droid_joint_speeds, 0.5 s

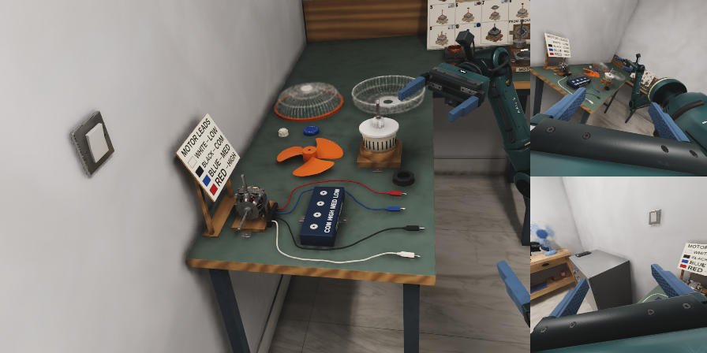R joints -1 33 67 131 -76 85 -27, 327 -391 327, 85 52 -7, 52 -85 11, 110. L joints 37 32 -7 122 -64 74 -14, 358 82 347, -6 -99 -8, -97 4 23, 110. Torso joints 324. Base. Camera 674 481 781, 0 -85 -53, -98 10 -16

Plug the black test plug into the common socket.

[0.00, 0.00, 0.00, 0.01, 0.00, 0.00, 0.01, 0.00, -0.01, 0.00, 0.01, 0.00, 0.01, 0.00, -0.01, 0.00, 0.000, -0.017, -0.127, -0.291]
